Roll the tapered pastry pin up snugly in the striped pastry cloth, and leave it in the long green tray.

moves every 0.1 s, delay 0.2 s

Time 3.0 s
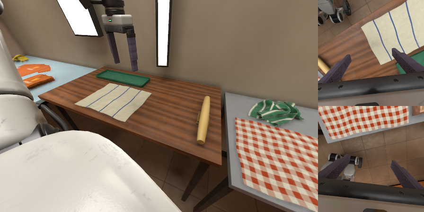C539 R622547233500600500572500430128e599492162 L465543373500600500429500570128e418488316 E544539

hold
B500500503
B500500511
B500500522
L499500500 B500500534
R499500501 B500500544
L499500500 B500500553
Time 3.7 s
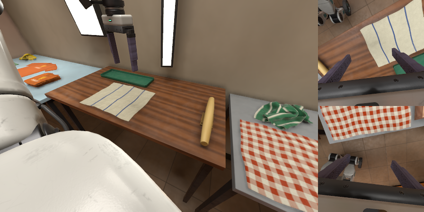C539 R622547233500600500572500430128e598492161 L465543373500600500429500570128e420488317 E544539

R500500501 L499501500 B500500560
B500500567
L499500500 B500500572
B500500576
R500500501 B500500578
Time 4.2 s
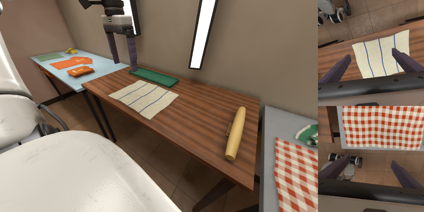C539 R621547233500600500572500430128e597492159 L465543373500600500429500570128e421489317 E544539

B500500578
B500500576
B500500573
B500500569
B500500563
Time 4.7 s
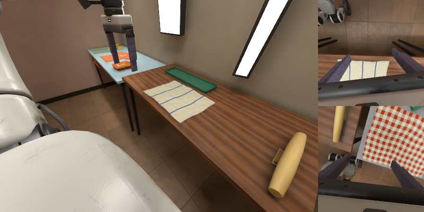C539 R622547233500600500572500430128e598492160 L465543373500600500429500570128e421489317 E544540

R500500499 B500500555
B500500546
B500500536
R500500499 L501500500 B500500526
B500500515
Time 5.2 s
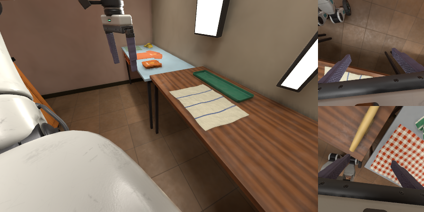C539 R622547233500600500572500430128e598492161 L465543373500600500429500570128e419489316 E544539

R501500499 L502500500
R501500499
hold
hold
hold
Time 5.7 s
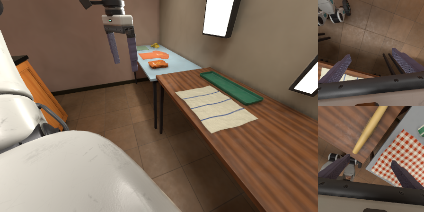C539 R622547233500600500572500430128e599492162 L465543373500600500429500570128e418488316 E544539

E495501
E474505
E442512
E408519
E386523
E380524
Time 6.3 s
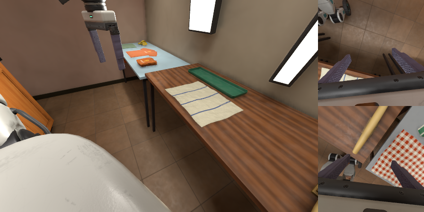C541 R620547250500600500581500441128e608491177 L445543367500600500419500559128e407488303 E535541

E392522
E421516
hold
hold
hold
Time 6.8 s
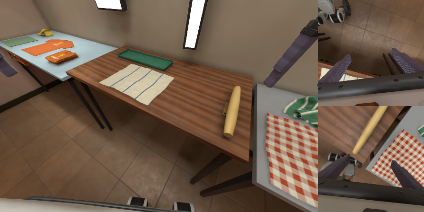C547 R591544312500600500600500493128e619489243 L381540318500600500400500508128e382486244 E503548

hold
hold
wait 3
L499501498
L497502495500500499500
L495504492
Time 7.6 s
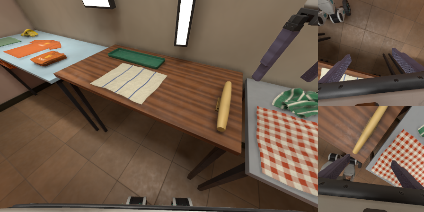C548 R587544315500600500600500497128e618489248 L378540313500600500400500504128e381485239 E501548

L494506489500501498500
L493509486499502497500
L492512483499502496500e491511485
L493516481500503496500e490513483
L496518481500505495500
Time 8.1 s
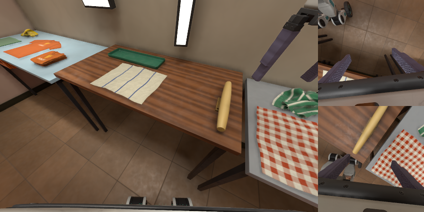C548 R587544315500600500600500497128e618489248 L374544308504600499400504505128e378489235 E501548

L499521481499506494500
L503525482499507494500
L507527485499509494500
L513528487500512493500e487531492
L518528490500514492500e486537496
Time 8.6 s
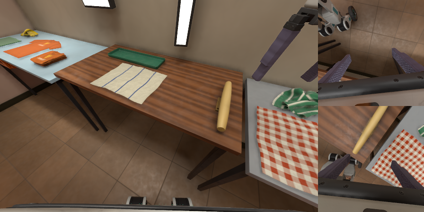C548 R587544315500600500600500497128e618489248 L374555298514599498402515516128e371500226 E501548

L523528494501516493500e488536500
L528526498501517494500e491533505
L533523501502520494500e492535511
L536520503503522495500e494533516
L537517505504523497500e495530520
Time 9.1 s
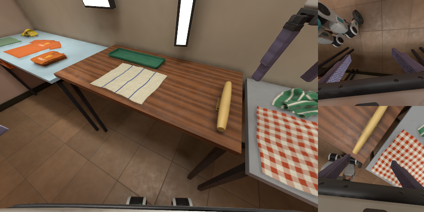C548 R587544315500600500600500497128e618489248 L386570294526596494414526544128e364518224 E501548

L539513506504524498500
L539508507505525499500
L537506507505524501500e501517528
Re500498500 L535502507506524502500e504511529
Re499499500 L532499506506524503500e505505528
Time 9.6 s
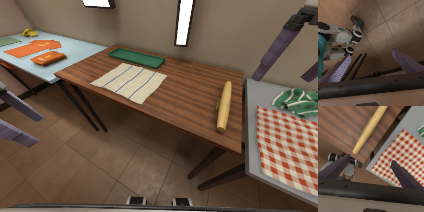C548 R587544315500600500600500497128e618489248 L407578297526596489444524579128e363534235 E501548

L528498505506523504500e505501528
L525497504506521505500e506499526
L522496503506519506500e506496524
L518495502506517506500e506494521
L515495502505515505500e506494517
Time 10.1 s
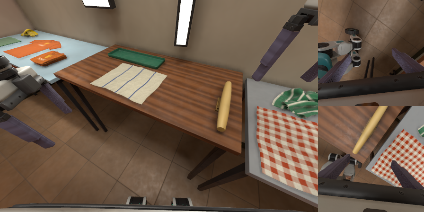C548 R587544315500600500600500497128e618489248 L423577299513599492481511598128e366536251 E501548

Re500498500 L512496502504512505500e506493514
Re500503501 L509497502504510504500e505493511
L506497501503508503500e504496508
L504497501502506502500e503497506
L502499501501503502500e501497503
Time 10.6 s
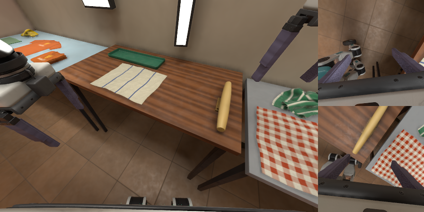C548 R587544315500600500600500497128e618488248 L429575300502600499505501600128e370533261 E501548

L501500500
L500500500500500500500
hold
L500500500
hold
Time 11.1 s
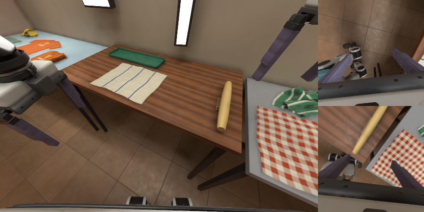C548 R587544315500600500600500497128e618489248 L430574300500600500510500600128e371531262 E501548

R502500500
R505500499500502500500
R509499497501504500500
R513499495501505499500e505500490
R518499493501506499500e505500487
R521499492501508499500e507502484
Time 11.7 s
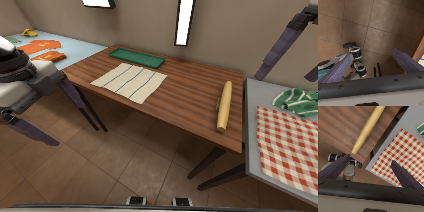C548 R590544315500600501600500494128e619489246 L430574300500600500510500600128e371531262 E501548

R525501489501510500500e509505482
R527502487501511500500e510506480
R528503485501512500500e511508478
R528506484501513501500e511511477
R528509482501513502500e512514477
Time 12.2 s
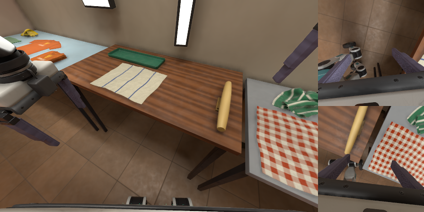C548 R602544309501600503597500478128e624491237 L430574300500600500510500600128e371531262 E501548

R526512481500512502500e512517478
R523515481500512503500e512520480
R519519482499512504500e512524481
R514522484499511504500e511525484
R509524486498510505500e510526487
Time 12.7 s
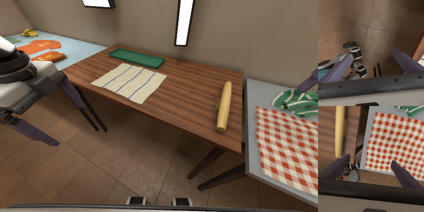C548 R616550299497600505589504455128e630501224 L430574300500600500510500600128e371532262 E501548

R503526489498509505500
R498527492498507505500e508530496
R492527495498505505500e507531500
R488526498497503505500e506530505
R483525502497501504500e505528510
